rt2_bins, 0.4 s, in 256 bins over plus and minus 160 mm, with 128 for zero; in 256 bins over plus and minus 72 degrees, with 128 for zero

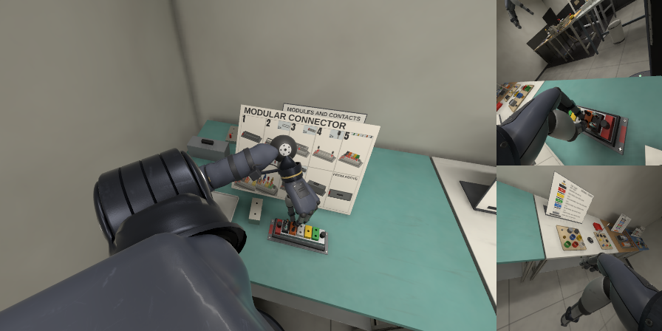R 408 -364 337, 0 0 -100, 100 0 0, 96, tips 15 -12 123, 21 106 124, 4 106 125, -13 107 122, -28 104 102. L 357 237 74, -3 -11 -99, 1 99 -11, 0, tips 15 -37 124, 17 -54 126, 6 -45 63, -10 -42 56, -22 -42 51. Base. Head 59 49. Camera 91 67 646, 34 56 -75, 85 -52 0

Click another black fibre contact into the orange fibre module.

0 128 128 128 128 128 128 0 128 128 128 128 128 128 128 128 128 128 128 128 128 128 128 127 161 170 134 127 155 237 128 135 130 127 118 129 128 129 132 128 128 130 128 129 130 128 128 128 128 128
